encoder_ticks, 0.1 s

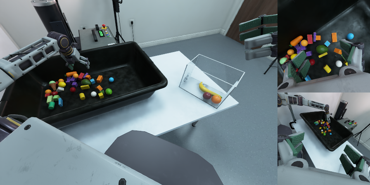R joints 60 38 -24 107 -70 89 -25, 510 -91 550, -1 85 -52, 100 -1 -4, 112. L joints 3 78 -2 86 71 -71 26, 554 682 202, 33 12 -94, 47 -88 5, 99. Torso joints 172. Camera 97 34 705, 60 27 -75, 41 -91 0
2727,2486,1779,3264,1251,3064,1767,112,2086,2934,2026,3032,2861,1241,2348,99,172

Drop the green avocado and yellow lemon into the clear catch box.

2727,2486,1780,3264,1251,3064,1767,112,2042,2923,2012,3025,2829,1297,2304,99,172
